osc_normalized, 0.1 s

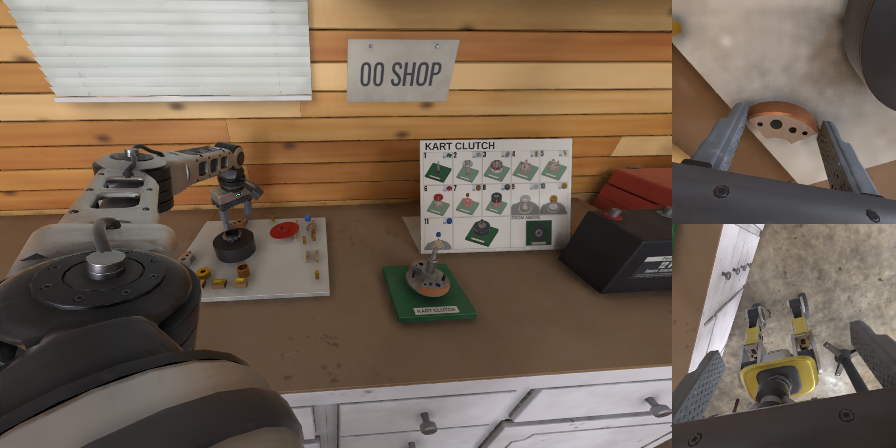R 326 -103 433, 0 0 -100, 0 -100 0, 110. L 286 756 37, -3 17 -98, -98 -18 0, 62. Base. Head 50 33. Camera 97 69 444, 54 64 -54, 77 -64 0

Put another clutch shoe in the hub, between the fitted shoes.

[0.000, 0.000, 0.000, 0.000, 0.000, 0.000, -1.00, 0.001, 0.000, 0.038, 0.000, 0.000, 0.000, 0.05, 0.000, 0.000, 0.000, 0.000, 0.000]
